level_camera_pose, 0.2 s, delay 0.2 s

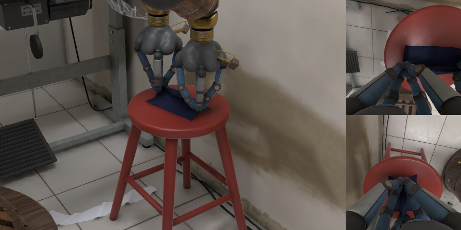R 76 590 1174, 0 100 0, -100 0 1, 2, tips 0 -9 181, 8 2 183, 1 13 181, -12 -2 181. L -37 590 1292, 0 100 0, 100 0 -2, 0, tips 0 11 182, 9 0 183, -2 -8 183, -14 -1 181. Camera 1078, 0 47 88, 100 -1 0
R519647543500600500400500501002t500500500i500500500m500500500r500500500 L491647573500600500600500498000t500500500i500500500m500500500r500500500

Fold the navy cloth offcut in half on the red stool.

R520642545500600500400500501000t500515491i476498487m499480488r520501488 L492642574t500482490i477499487m502522488r521501488
